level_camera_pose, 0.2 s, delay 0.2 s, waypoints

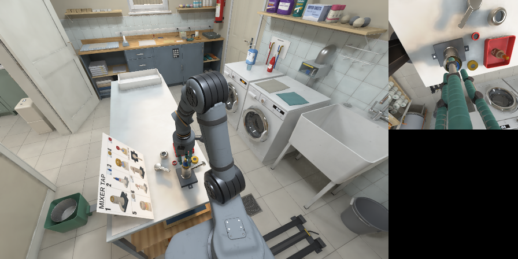R -46 678 476, 0 100 1, -77 -1 64, 37. Base. Camera 1696, 0 69 73, 100 0 0
R488670369500600501423499564037 B500500500

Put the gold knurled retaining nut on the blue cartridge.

R489663369500600501423500564067
